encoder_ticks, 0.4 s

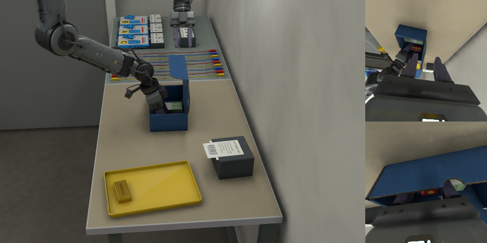R joints -5 2 -40 65 22 -41 25, 341 -67 21, 36 -2 -93, 4 100 0, 64. L joints 43 42 -74 81 -52 1 22, 436 150 210, -3 -54 -84, 100 -4 -1, 42. Torso joints 702. Base. Camera 254 -1438 913, 9 83 -56, 99 -11 0
1986,2067,1587,2782,2301,1581,2334,64,2533,2527,1206,2971,1457,2059,2297,42,702,0,0,2048

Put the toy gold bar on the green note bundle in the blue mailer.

1943,2113,1549,2944,2364,1484,2298,64,2533,2527,1206,2973,1456,2058,2298,42,701,0,0,2048
